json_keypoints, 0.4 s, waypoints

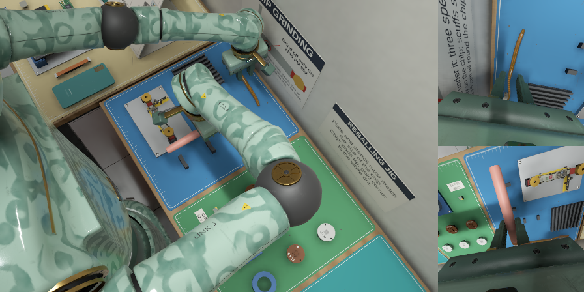R 386 40 142, 7 1 -100, 1 100 1, 19. L 599 159 46, 10 0 -100, -99 9 -10, 24. Base. Camera 189 -283 990, 23 29 -93, 84 -55 3
{"right": {"points": [378.2, 39.8, 261.6, 386.0, 21.1, 141.7, 386.3, 59.8, 142.0]}, "left": {"points": [586.7, 159.7, 165.0, 576.9, 161.1, 43.4, 620.3, 157.2, 47.7]}, "base": [0.0, 0.0, 0.000]}

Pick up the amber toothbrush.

{"right": {"points": [379.3, 39.1, 261.7, 387.5, 29.4, 142.0, 387.6, 49.6, 142.1]}, "base": [0.0, -0.1, 0.000]}
